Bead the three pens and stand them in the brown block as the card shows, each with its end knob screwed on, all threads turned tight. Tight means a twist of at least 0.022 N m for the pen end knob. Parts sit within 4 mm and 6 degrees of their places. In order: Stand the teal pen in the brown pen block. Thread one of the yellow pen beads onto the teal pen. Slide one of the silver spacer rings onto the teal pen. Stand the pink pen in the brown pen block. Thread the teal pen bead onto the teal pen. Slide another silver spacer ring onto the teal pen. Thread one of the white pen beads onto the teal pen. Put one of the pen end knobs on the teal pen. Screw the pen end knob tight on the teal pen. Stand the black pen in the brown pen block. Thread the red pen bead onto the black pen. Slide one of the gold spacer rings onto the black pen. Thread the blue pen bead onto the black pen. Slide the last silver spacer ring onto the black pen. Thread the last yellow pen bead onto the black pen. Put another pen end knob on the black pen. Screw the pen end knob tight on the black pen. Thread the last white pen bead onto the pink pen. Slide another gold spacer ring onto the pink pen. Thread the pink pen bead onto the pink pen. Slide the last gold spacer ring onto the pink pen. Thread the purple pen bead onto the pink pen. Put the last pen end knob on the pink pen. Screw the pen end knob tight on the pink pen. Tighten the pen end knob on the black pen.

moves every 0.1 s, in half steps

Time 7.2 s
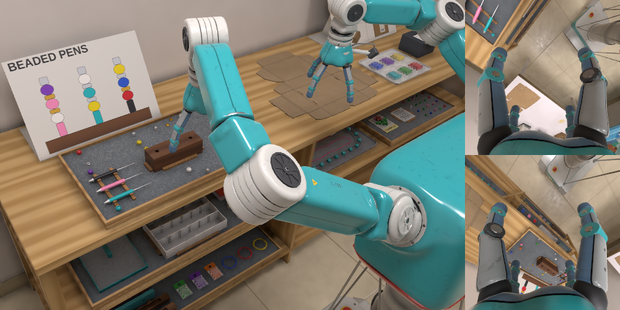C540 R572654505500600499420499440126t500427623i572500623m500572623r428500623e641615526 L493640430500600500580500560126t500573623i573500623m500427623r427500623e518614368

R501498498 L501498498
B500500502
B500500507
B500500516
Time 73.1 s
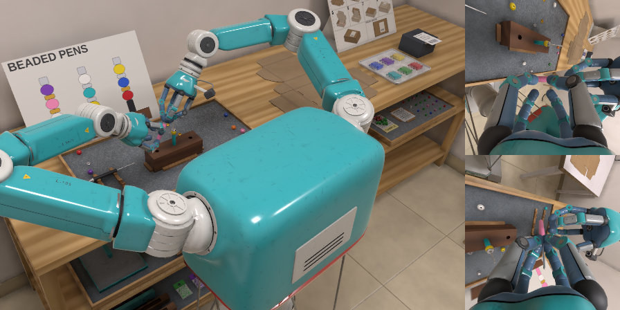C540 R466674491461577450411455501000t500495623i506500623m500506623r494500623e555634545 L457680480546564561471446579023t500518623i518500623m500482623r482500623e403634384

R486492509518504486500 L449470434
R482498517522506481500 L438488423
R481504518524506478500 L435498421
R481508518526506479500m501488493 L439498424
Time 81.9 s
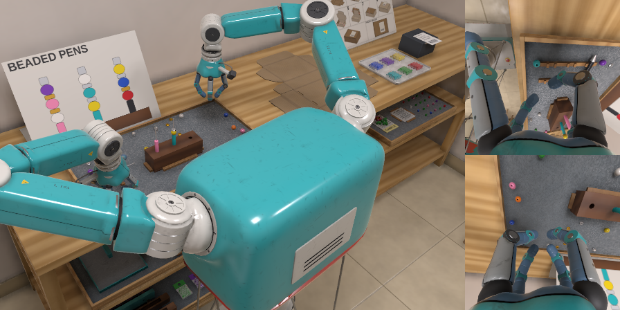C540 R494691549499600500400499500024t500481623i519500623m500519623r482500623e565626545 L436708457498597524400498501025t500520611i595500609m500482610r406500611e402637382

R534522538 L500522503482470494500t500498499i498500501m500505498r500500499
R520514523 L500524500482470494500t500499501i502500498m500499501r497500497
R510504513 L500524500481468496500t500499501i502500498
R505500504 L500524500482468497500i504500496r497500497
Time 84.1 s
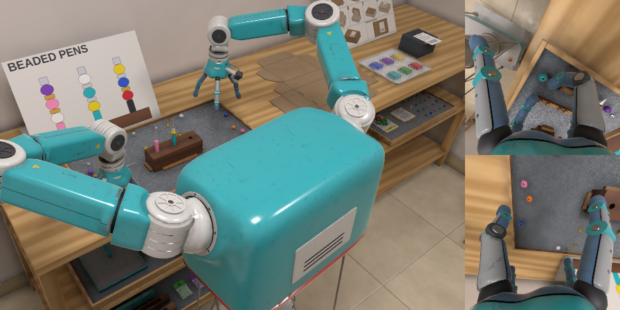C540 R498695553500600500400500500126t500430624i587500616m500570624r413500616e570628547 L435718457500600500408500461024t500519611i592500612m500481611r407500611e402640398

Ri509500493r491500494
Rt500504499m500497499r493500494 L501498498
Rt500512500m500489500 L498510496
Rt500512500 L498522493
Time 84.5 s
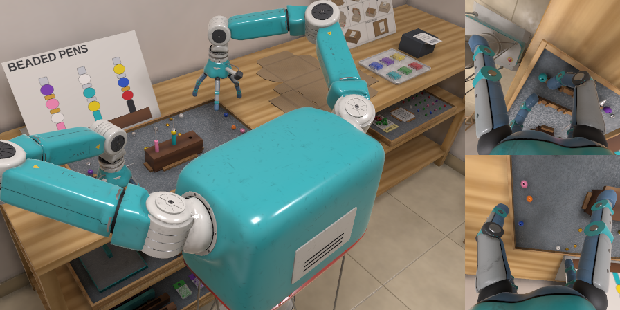C540 R498695553500600500400500500122t500432623i593500612m500568624r406500611e570628547 L435719457500600500408500461024t500519611i592500612m500481611r407500611e402641398

Rt500511500m500489500 L498528493
Rt500507499m500490499 L499526494499502502500
Rt500505500m500490500 L502520497
Rt500505500m500489500 L501512498500500500500
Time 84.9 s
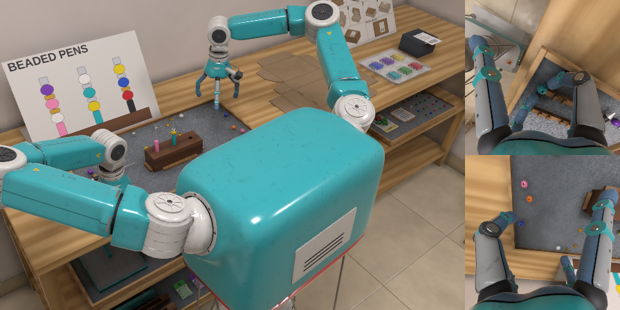C540 R498695553500600500400500500097t500444623i593500611m500555623r408500612e570628547 L435725456499600500408499462024t500519611i592500612m500481611r407500611e401644399

Rt500505500m500488500
Rt500507500m500489498
Rt500508500m500489494
Rt500508500m500488490
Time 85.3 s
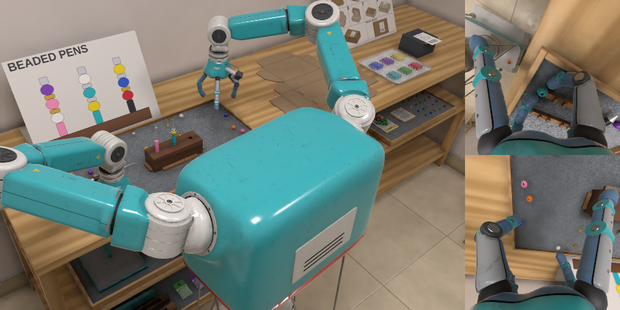C540 R498695553500600500400500500077t500451623i594500611m500541622r408500612e570628547 L435726456500600500408500462024t500519611i592500612m500481611r407500611e401645399

Rt500508499m500488490
Rt500507497m500489493
Rt500509493m500489496 L501500498
Rt500511490m500490499
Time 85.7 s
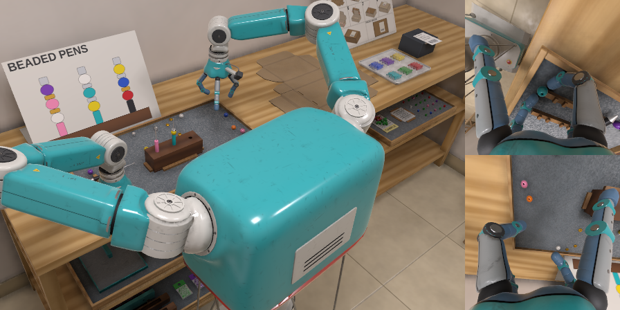C540 R498695553500600500400500500057t500459622i594500611m500529612r408500612e570628547 L435726456500600500408500462024t500519611i592500612m500481611r407500611e401645399

Rt500511491m500494499
Rt500510494m500495500
Rt500507498m500496500
Rt500506499m500497500
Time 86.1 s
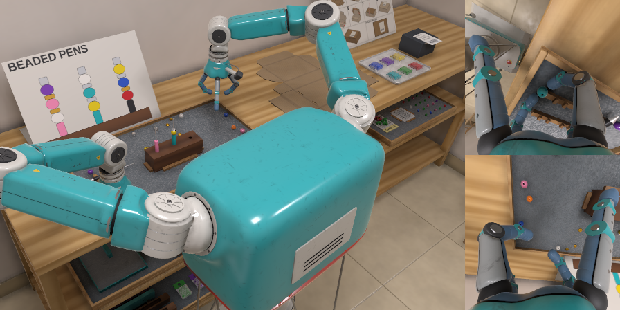C540 R498695553500600500400500500034t500473612i594500611m500521611r408500612e570628547 L435726456500600500408500462024t500519611i592500612m500481611r407500611e401645399

Rt500505500
Rt500505500 L502498501
Rt500503499m500497498 L502500501
Rt500501500m500499500 L501500498
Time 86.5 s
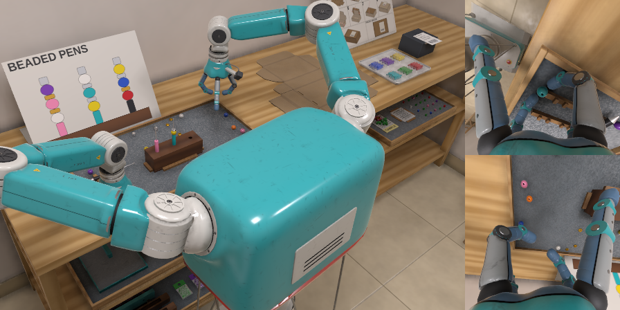C540 R498695553500600500400500500026t500479611i594500611m500519611r408500612e570628547 L435727456500600500408499462024t500519611i592500612m500481611r407500611e401645399

Rt500501499m500498499 Lr495500496
Rt500503499i501500499m500496498r498500498 Lr496500497
Rt500502500i503500497m500501500
Lt500498500m500502500
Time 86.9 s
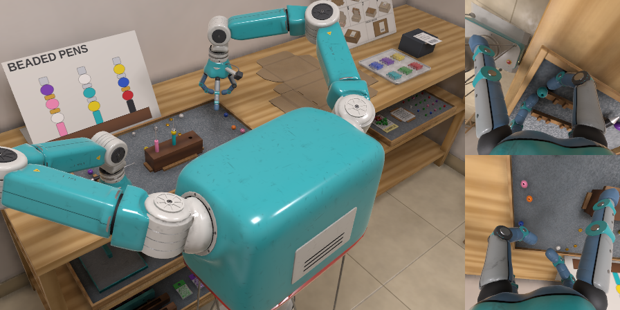C540 R498695553500600500400500500022t500481611i594500611m500516610r409500613e570628547 L435727456500600500408499462024t500518611i592500612m500482611r404500609e401645399

Rr495500496 Lt500495500m500505500
hold
Ri502500498 Lt500496500m500505500r499500499
Lt500496500m500505500
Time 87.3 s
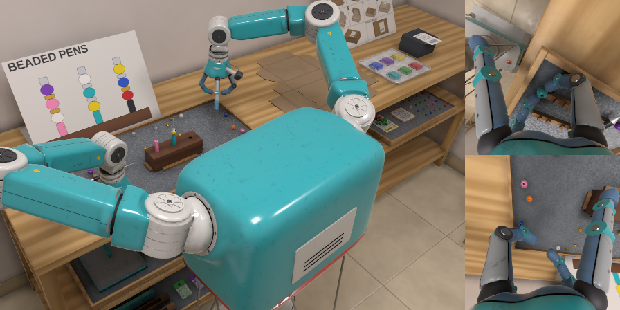C540 R498695553500600500400500500024t500481611i594500611m500518611r405500609e570628547 L435727456500600500408500462014t500514611i592500612m500486611r404500609e401645399

Lt500496500m500505500
Lt500500499m500502498r500500499
Lt500500498i502500498m500503497r501500501
Ri502500498 Li501500500r502500502
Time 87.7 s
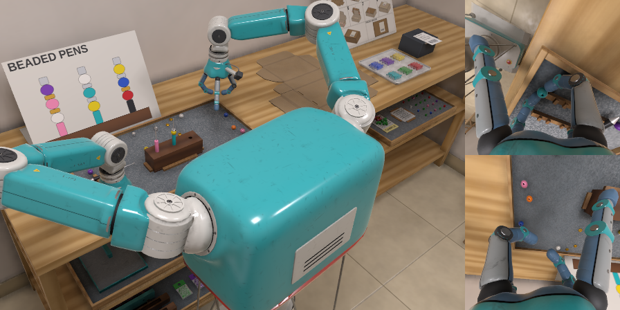C540 R498695553500600500400500500024t500481611i593500611m500519611r404500609e570628547 L435727456500600500408500462013t500514610i592500612m500488610r406500611e401645399

L500486500t500497499m500504498r502500502
L502472501i499500500m500503499
Ri502500498 L507450508
L513428520i496500503r502500501
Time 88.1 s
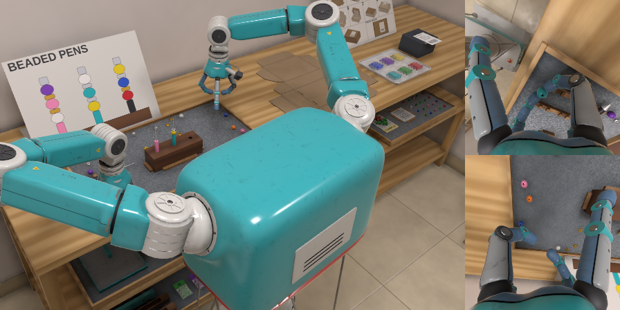C540 R498695553500600500400500500024t500481611i592500612m500519611r404500609e570629547 L436719457500600500408500462012t500513611i590500613m500487611r408500612e401642398

Ri502500498 L519414532
Ri504500496 L524410538e518454529
L526410542500504500500i497500502r503500502
L526414545500512500500r504500503
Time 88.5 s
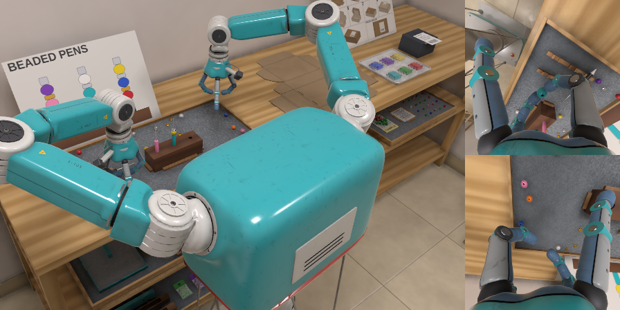C540 R498694553500600500400500500024t500481611i592500612m500519611r404500609e570628547 L441700466500600500407500464012t500513611i587500616m500487611r410500614e405633404

L528420549500522500500
L532426554500530500500
L537436561500534500500
L539446565500534500500
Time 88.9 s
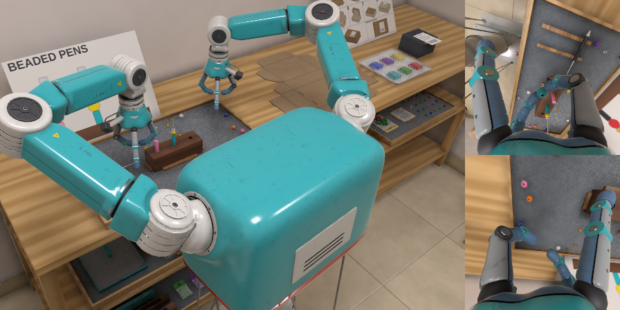C540 R498695553500600500400500500024t500481611i592500612m500519611r404500609e570628547 L447686477500600499402500483012t500513611i586500616m500487611r413500616e411627415

L541460571502534501500
L545474577502534501500
L548490579500534500500
L548502579501534498500
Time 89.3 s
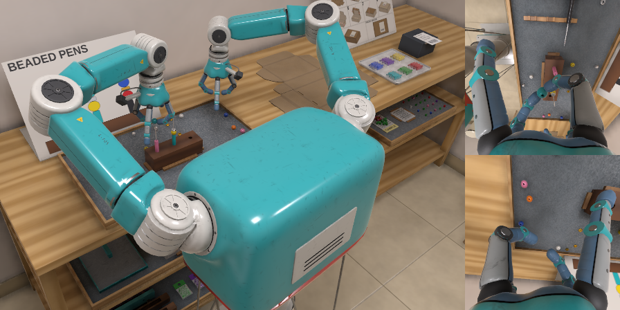C540 R498695553500600500400500500024t500481611i592500612m500519611r404500609e570628547 L458681496500600499401500512012t500513611i586500616m500487611r414500616e421627431

L548510579503534500500
L546516575502532501500
L538514559502526501500
L526508542503518500500
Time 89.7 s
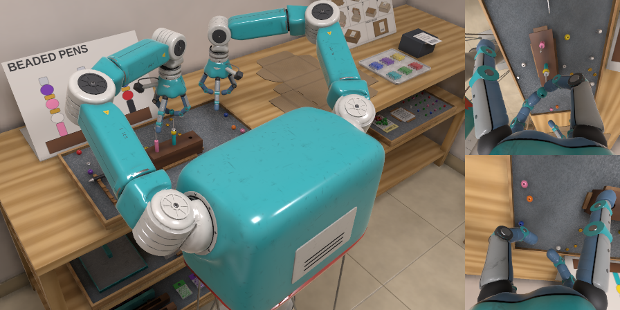C540 R498695554500600500400500500024t500481611i592500612m500519611r404500609e570628547 L467684510500600499406500533012t500513611i586500616m500487611r414500616e433632446

L515504526503512500500
L509502514502508501500
L505498506
hold
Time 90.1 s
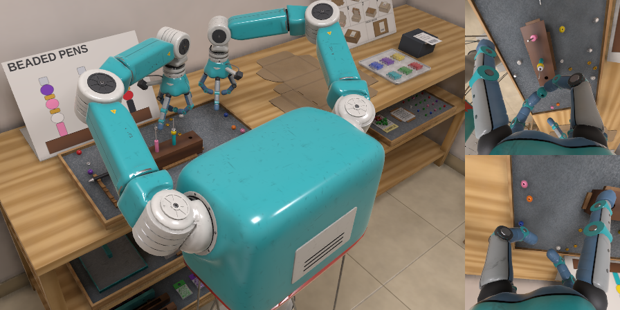C540 R498695553500600500400500500024t500481611i592500612m500519611r404500609e570628547 L469685514499600500408499538012t500513611i586500616m500487611r414500616e437633449

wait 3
L502498497
L499502494
L496504492501500498500
L494504491
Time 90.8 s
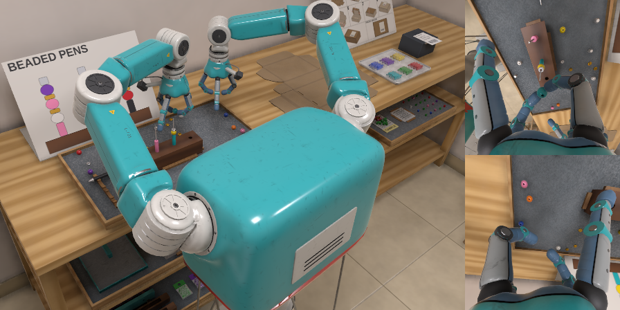C540 R498695553500600500400500500024t500481611i592500612m500519611r404500609e570628547 L468686513500600500408500538012t500513611i586500616m500487611r414500616e436634448

L496504492
L497504490
L499504492
L498506496
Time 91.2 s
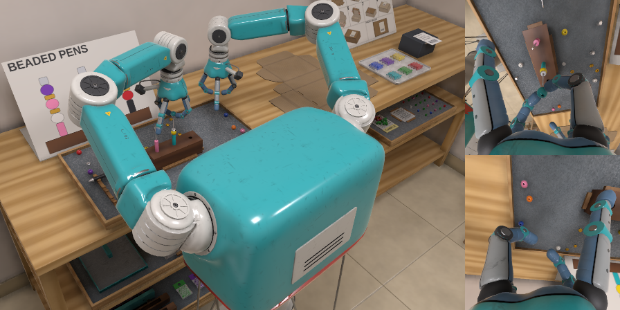C540 R498695553500600500400500500024t500481611i592500612m500519611r404500609e570628547 L467687511500600500407500538012t500513611i586500616m500487611r414500616e434634447

L500508497
L501508498
L501508498
L501508498
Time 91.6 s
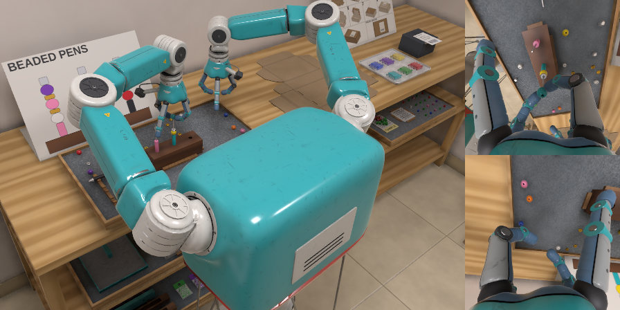C540 R498695553500600500400500500024t500481611i592500612m500519611r404500609e570628547 L467690511500600500407500538012t500513611i586500616m500487611r414500616e434635447

L501508498
L500508500
L500508500
L501508498
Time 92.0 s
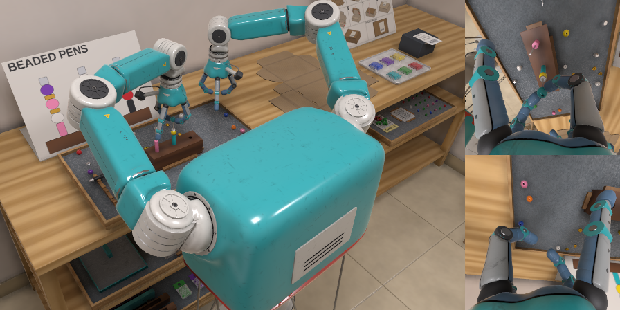C540 R498695553500600500400500500024t500481611i592500612m500519611r404500609e570628547 L467692511500600500407500538012t500513611i586500616m500487611r414500616e433637447

L501508498
L500508500
L500508500
L501508498
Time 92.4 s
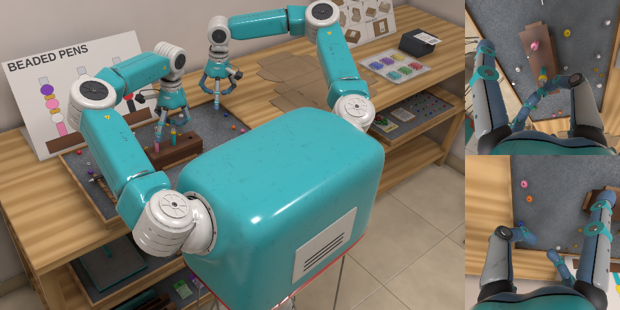C540 R498695553500600500400500500024t500481611i592500612m500519611r404500609e570628547 L467694512500600500407500538012t500513611i586500616m500487611r414500616e433638447

L501510498
L501510498
L501508498
L502508501
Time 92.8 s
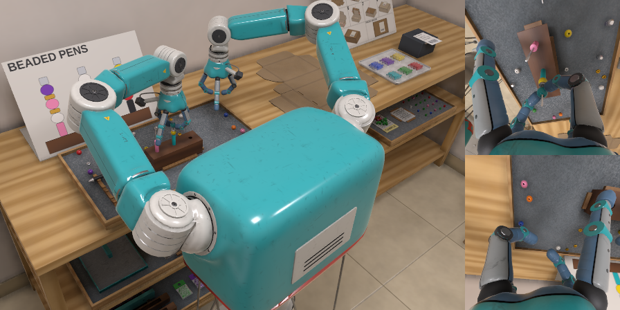C540 R498695553500600500400500500024t500481611i592500612m500519611r404500609e570628547 L467697512500600500407500538012t500513611i586500616m500487611r414500616e433639448

L502506501
L501502498
hold
hold
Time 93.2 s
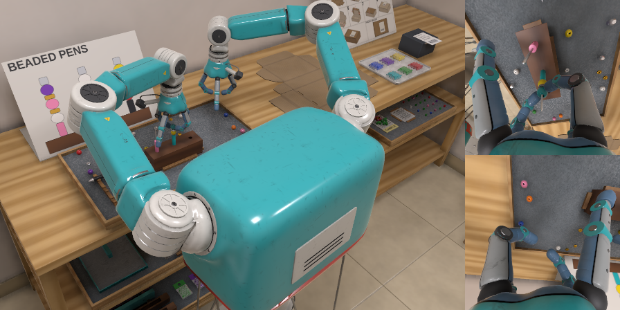C540 R498695553500600500400500500024t500481611i592500612m500519611r404500609e570628547 L467698512500600500407500538012t500513611i586500616m500487611r414500616e433640448

hold
L501494498t500498499m500502500
Lt500499500m500501500
L501494498t500501500m500499500
L501492498t500503500m500498499
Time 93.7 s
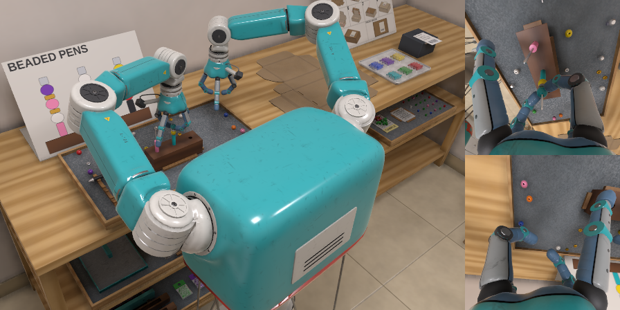C540 R498695553500600500400500500024t500481611i592500612m500519611r404500609e570628547 L467698512500600500407500538013t500513611i586500616m500487612r414500616e433640448

L501488498t500504500m500496499
R498498499 L501482498t500505500m500496500
R484502498503502500500 L500458500i503500498m500496500r497500498
R466508495506504499500 L496434499i507500495r494500495
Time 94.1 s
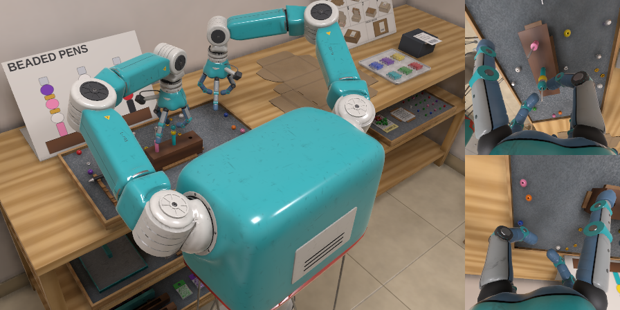C540 R496695554500600500400500501024t500481611i592500612m500519611r404500609e568629547 L467693512500600500408500538022t500518611i586500616m500483611r413500616e433637447

R445524493508506499500 L477432490i508500494r492500494
R430538493508508499500 L456446482i507500495r493500495
R423548492510508500500 L430472473i505500496r495500496
R426550492510508500500 L414492465
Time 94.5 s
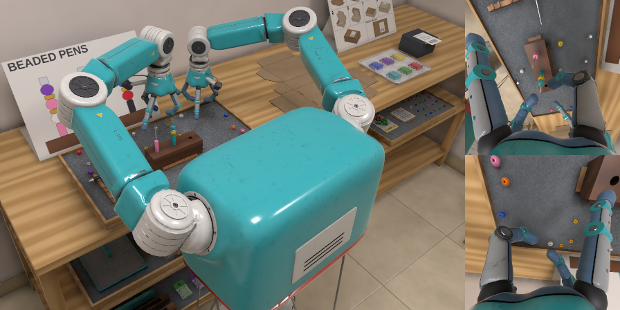C540 R482703552501600507400501506024t500481611i592500612m500519611r404500609e552634544 L457682508500600501407500538024t500519611i595500610m500481611r405500609e429632442

R433550492510508500500 L408506463
R442546494510508500500e434534471 L408512463r497500498
R462536494507506500500e454520475 L409518464
R478520496504504501500e474514485 L409522464r497500497
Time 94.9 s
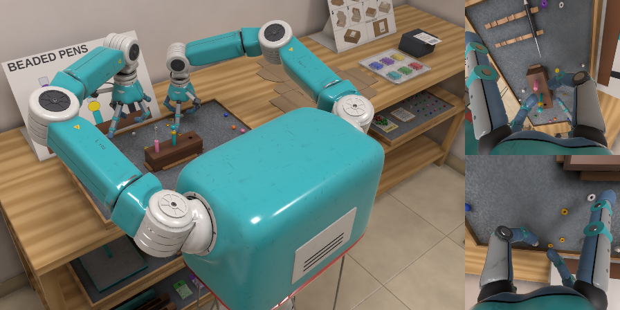C540 R469714551502599512401501512024t500481611i592500612m500519611r404500609e538641538 L437685501500600500407500538024t500519611i596500609m500481611r405500609e417635431

R491508498 L415524466r499500499
R497506498502500501500 L423528469
R500502500 L444524478
L468516486
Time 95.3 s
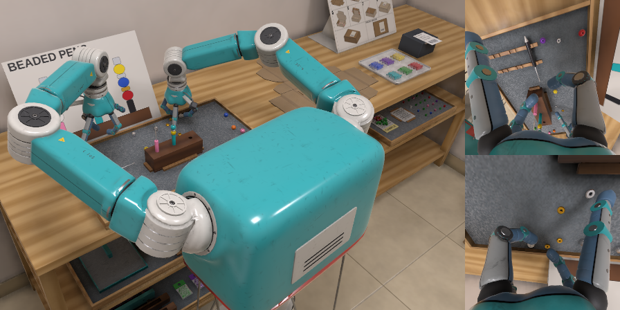C540 R468716551502599514401500512024t500481611i592500612m500519611r404500609e537642537 L420692495501600500408501538024t500519611i596500609m500481611r404500608e411639423

L485510494
L494506495
L497502498
hold
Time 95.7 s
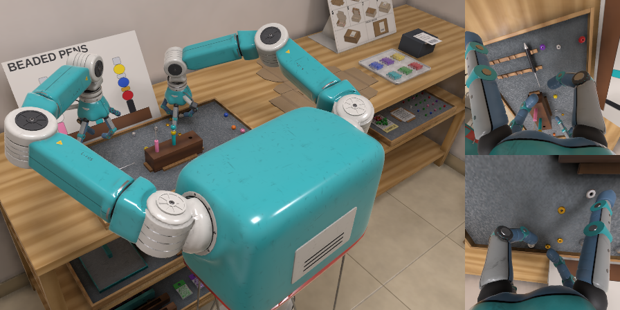C540 R468716551502599514401500512024t500481611i592500612m500519611r404500609e537642537 L418694494500600500407500538024t500519611i596500609m500481611r404500608e410640422

hold
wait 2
Lt500506506i497500503m500494506r503500503
Lt500520512i490500508m500477513r511500508
Lt500537513i482500512m500461514r519500512
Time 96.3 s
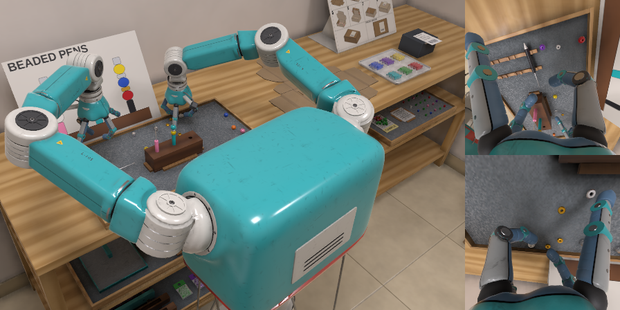C540 R468716551502599514401500512024t500481611i592500612m500519611r404500609e537642537 L418694494500600500407500538036t500525617i594500611m500476617r406500611e410640422

Lt500542507i480500512m500454507r521500512
Lt500535501i484500508m500465500r515500508
Lt500521498m500479497
Lt500510498
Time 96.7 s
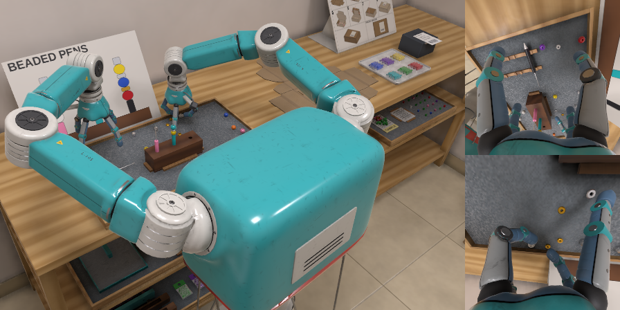C540 R468716551502599514401500512024t500481611i592500612m500519611r404500609e537642537 L418694494500600500407500538125t500569624i574500623m500431624r426500622e410640422

hold
R501500498 Lt500496499i495500500m500504499r505500500
R500510500 Lt500487500i487500500m500512500r512500500
R500522500 Lr512500500
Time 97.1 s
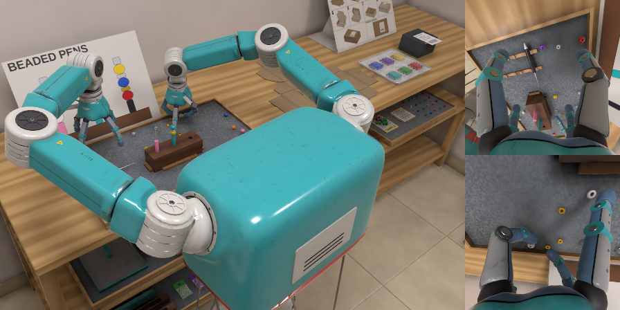C540 R468717551502599514401500512024t500481611i592500612m500519611r404500609e537643538 L418694494500600500407500538122t500567623i568500623m500433624r432500623e410640422

R500526500 Lt500490500i489500500m500511500r511500500
R500522500 Lt500494500i488500500m500511500r511500500
R501514498 Lt500495500i488500500m500511500r511500500
R501508498 Lt500496500i488500500m500511500r511500500
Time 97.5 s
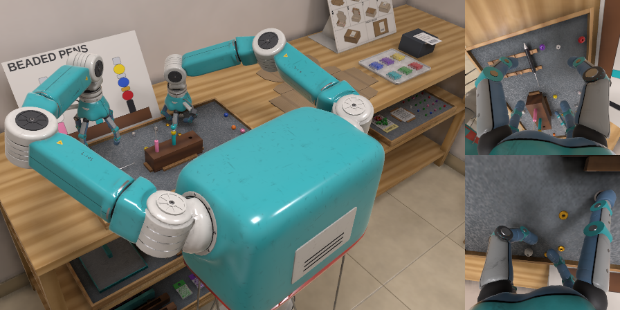C540 R468722552502599514401500513024t500481611i592500612m500519611r404500609e536647538 L418694494500600500407500538099t500557624i555500623m500444624r444500623e410640422

R501502498 Lt500495500i488500500m500511500r511500500
Ri504500496 Lt500493500i488500500m500511500r512500500
Ri504500496 Lt500492500i488500500m500512500r512500500
Lt500491500i488500500m500512500r512500500
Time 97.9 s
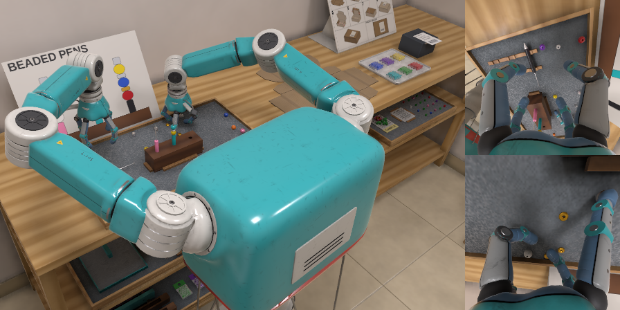C540 R468723552502599513401500512024t500481611i593500611m500519611r404500609e536647538 L418694494500600500407500538077t500549624i540500623m500458624r459500623e410640422

Ri505500495 Lt500491500i488500500m500512500r512500500
Lt500490500i488500500m500513500r512500500
R500498500 Lt500488500i488500500m500513500r513500500
R496498505i504500495 Lt500487500i489500500m500513500r513500500
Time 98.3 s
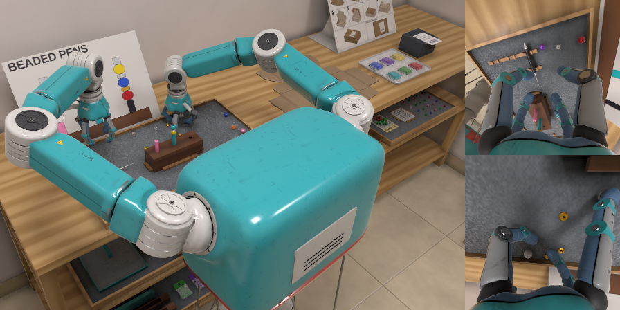C540 R468723552502599513401500513024t500481611i595500610m500519611r404500609e536647538 L418694494500600500407500538052t500537624i527500623m500472624r472500624e410640422

R490498513i504500495 Lt500487500i494500500m500506500r506500500
R486498519503500500500i504500495 Lt500487499i495500499m500506499r506500499
R483498520i500500498 Lt500497499i495500498m500505498r505500498
R486496519i501500498 Lt500497498i493500497m500508497r508500497
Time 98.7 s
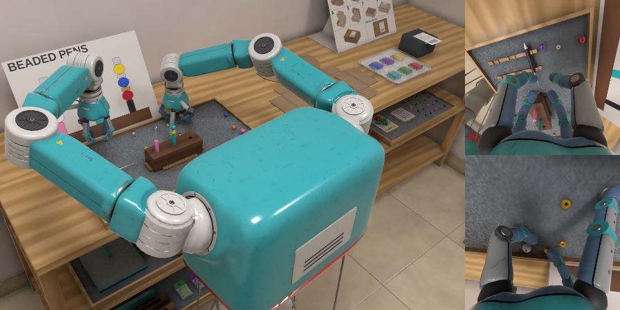C540 R465723555502599514401500512024t500481611i596500608m500519611r404500609e533650536 L418694494500600500407500538031t500523623i520500623m500480623r480500623e410640422

R488496516i501500498 Lt500499500i499500500m500501500r501500500
R493498510502502501500i501500498 Lt500495499i497500499m500503499r503500499
Ri501500498 Li499500500
Ri501500497 Lt500498501i502500501m500498501r498500501
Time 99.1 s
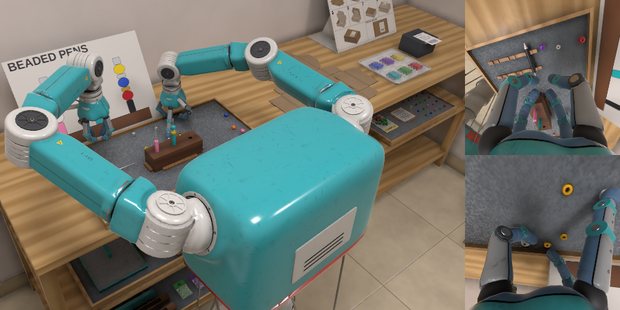C540 R463723558502599514401500513024t500481611i595500610m500519611r404500609e531652534 L418694494500600500407500538023t500520622i516500622m500484622r484500622e410640422

Ri501500497 Lt500500501i499500500m500501500r501500500
R501496498500500500500i502500496 Lt500499501i503500501m500497501r497500501
R501490498i502500495 Li502500501r498500501
R501482498i503500495
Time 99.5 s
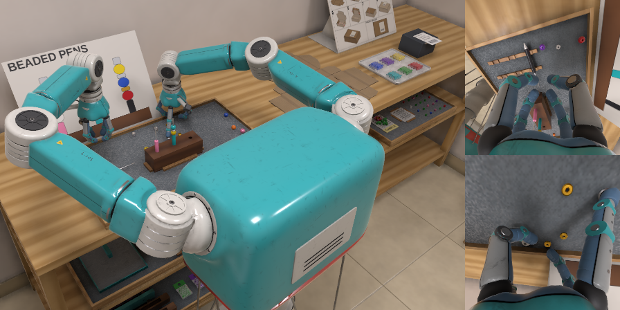C540 R463722558502599514401500513024t500481611i595500610m500519611r404500609e531652534 L418694494500600500407500538023t500519623i518500623m500482623r482500623e410640422

R500472493500506500500i505500495
R500466487499516502500i503500498
R500474480499526502500i502500499
R499486474498532503500i501500499
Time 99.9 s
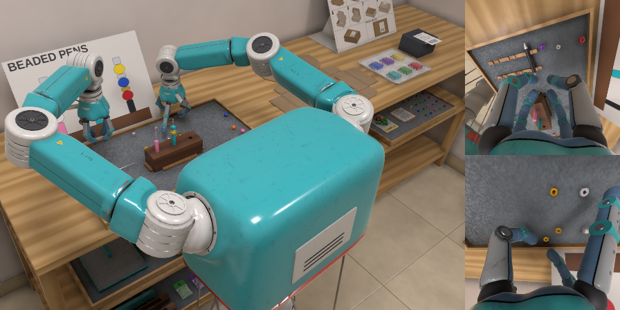C540 R463717555503599512404499527024t500481611i597500608m500519611r404500609e531648534 L418694494500600500407500538024t500519623i518500623m500482623r482500623e410640422

R498490473498534503500
R499490474496534502500
R499494472495534504500
R498496473496534505500e498490496 Le500500500
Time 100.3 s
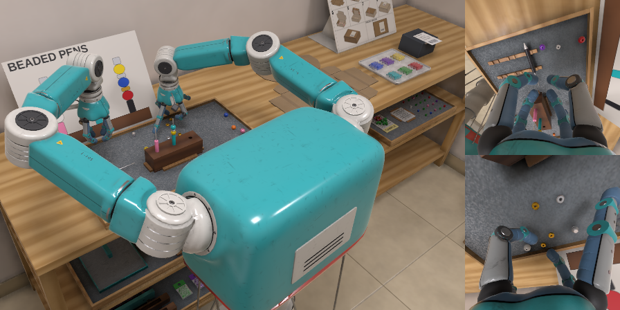C540 R462716549503600508414498551024t500481611i595500609m500519611r404500609e531647534 L418694494500600500407500538024t500519623i518500623m500482623r482500623e410640422

R499496474498534503500
R499496472496534502500
R498496473495534504500
R498498473496534505500
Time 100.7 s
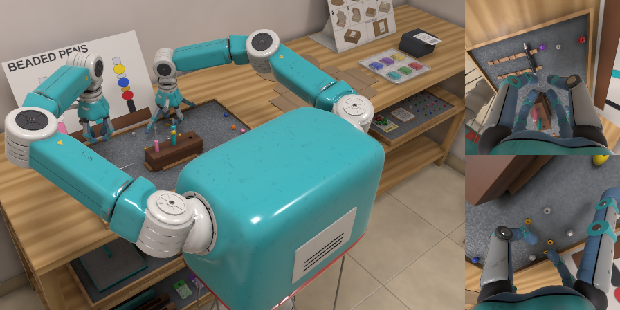C540 R461716543502600505431498572024t500481611i595500609m500519611r404500609e531645533 L418694494500600500407500538024t500519623i518500623m500482623r482500623e410640422

R498500473498534503500
R499502474496534502500
R499506474496534502500
R501508478498532503500e500498500
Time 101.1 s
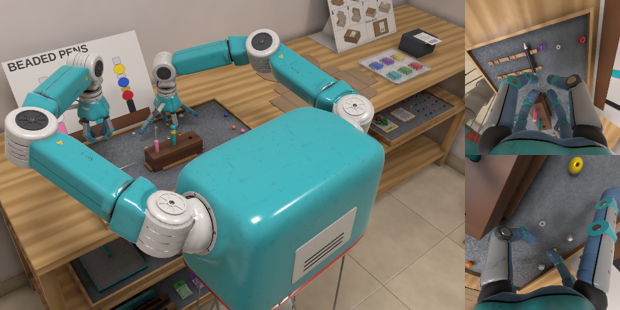C540 R461717538502600502452499588024t500481611i595500609m500519611r404500609e530645533 L418694494500600500407500538024t500519623i518500623m500482623r482500623e410640422

R501508486498522503500e501494498
R500504493499514502500
R501502496499508502500
R501500496499504502500
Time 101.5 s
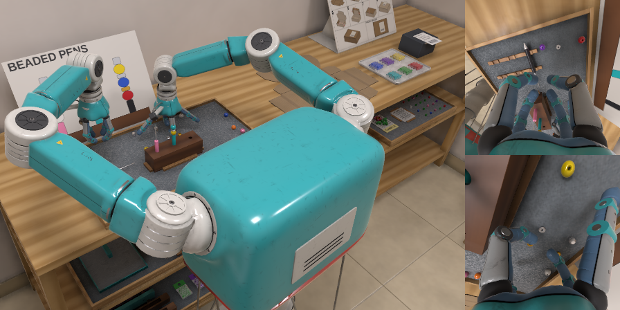C540 R461719536500600500461500592024t500481611i595500609m500519611r404500609e530644533 L418694494500600500407500538024t500519623i518500623m500482623r482500623e410640422

R501498498500502500500
hold
hold
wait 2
R499510494
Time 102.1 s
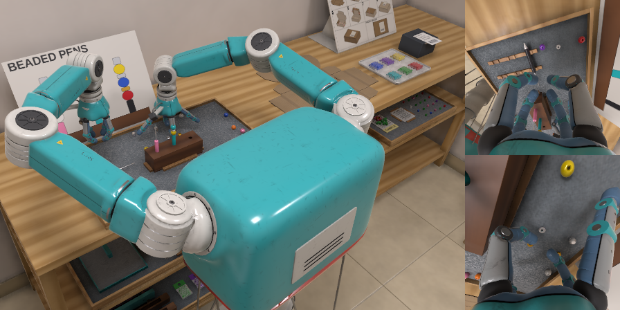C540 R461719536500600501461500592024t500481611i595500609m500519611r404500609e530644533 L418694494500600500407500538024t500519623i518500623m500482623r482500623e410640422

R498524489499500502500
R498528489
R499526492
R498520496
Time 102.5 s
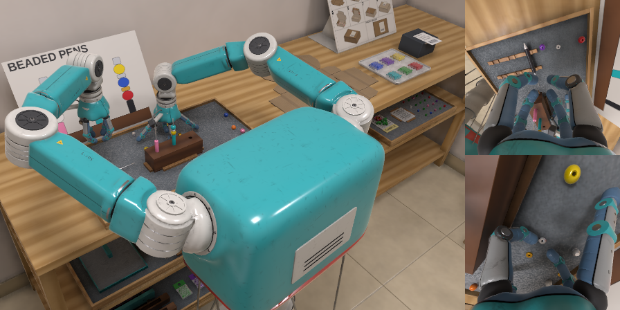C540 R460725534500600500461500592024t500481611i595500609m500519611r404500609e529648532 L418694494500600500407500538024t500519623i518500623m500482623r482500623e410640422

R501512498
R501504498
hold
hold
Rt500505500i501500499m500496500
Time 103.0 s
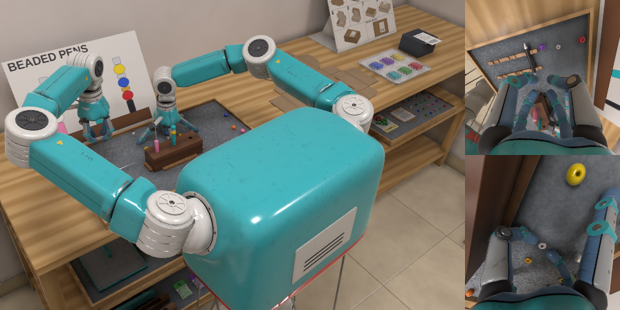C540 R460727534500600500461500592024t500481611i595500609m500519611r404500609e529649532 L418694494500600500407500538024t500519623i518500623m500482623r482500623e410640422

hold
Rm500496500
Rt500504500m500496500
Rt500504500m500496500
